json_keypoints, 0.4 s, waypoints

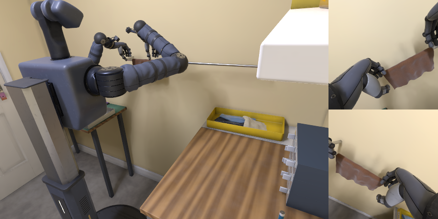R 595 -97 536, 14 11 -98, 99 -8 13, 32, tips 15 24 124, 21 70 125, 4 70 126, -13 70 122, -28 72 109. L 599 94 528, 37 -15 -92, -93 1 -37, 31, tips 15 -24 124, 21 -70 125, 4 -70 125, -12 -70 122, -27 -73 109. Base. Camera -474 -740 768, 79 43 -44, 45 -89 -8
{"right": {"points": [578.8, -110.4, 654.5, 569.6, -95.0, 533.1, 620.8, -99.0, 539.7], "thumb": [14.7, 23.5, 124.4], "index": [21.4, 70.5, 125.3], "middle": [4.2, 70.1, 125.6], "ring": [-12.7, 70.3, 121.7], "little": [-27.8, 72.4, 109.1]}, "left": {"points": [554.7, 111.9, 638.6, 574.8, 94.4, 518.8, 622.4, 93.9, 537.9], "thumb": [14.6, -23.9, 124.4], "index": [21.1, -70.2, 125.2], "middle": [4.0, -70.2, 125.0], "ring": [-12.5, -70.5, 121.7], "little": [-27.4, -73.0, 109.1]}, "base": [0.0, 0.0, 0.000]}

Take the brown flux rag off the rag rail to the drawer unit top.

{"right": {"points": [658.8, -115.2, 652.5, 633.9, -100.1, 533.3, 685.6, -103.3, 533.3], "thumb": [14.9, 23.8, 124.4], "index": [21.3, 69.6, 125.3], "middle": [4.2, 70.2, 125.5], "ring": [-12.6, 69.4, 121.6], "little": [-28.0, 72.5, 109.1]}, "left": {"points": [610.7, 106.8, 640.8, 631.0, 91.4, 520.8, 678.6, 90.6, 539.9], "thumb": [14.7, -24.0, 124.4], "index": [21.1, -69.6, 125.2], "middle": [4.0, -69.8, 124.9], "ring": [-12.4, -70.4, 121.7], "little": [-27.5, -73.2, 109.1]}}
